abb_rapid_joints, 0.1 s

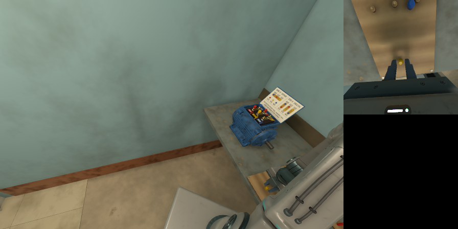R joints 26 34 -6 134 14 13 13, 360 -188 29, -1 0 -100, -85 -52 1, 21. Torso joints 546. Base. Camera -2 181 750, 64 26 -73, 38 -92 0
MoveAbsJ [26.2,33.6,-6.5,133.9,14.2,13.3,13.2], vmax, fine, tool0;
g_MoveTo 20.9;
Set_torso [546.4];
Set_base [0.0,0.0,0.0];

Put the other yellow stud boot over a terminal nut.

MoveAbsJ [27.7,34.9,-4.9,134.0,14.7,11.4,12.4], vmax, fine, tool0;
